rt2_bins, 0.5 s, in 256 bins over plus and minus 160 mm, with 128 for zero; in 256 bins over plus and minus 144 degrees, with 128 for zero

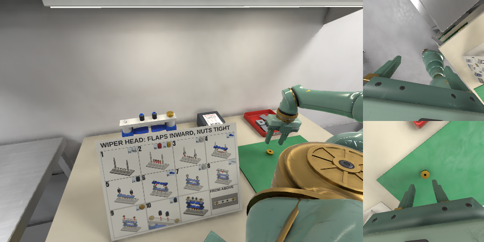R 147 -717 93, 1 1 -100, -83 -56 -1, 44. L 424 303 402, 0 0 -100, 0 -100 0, 110. Base. Head -49 35. Camera 105 -67 567, 54 -61 -58, -75 -66 0

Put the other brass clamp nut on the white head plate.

0 124 123 120 128 128 130 153 128 128 128 128 128 128 0 128 128 128 128 128
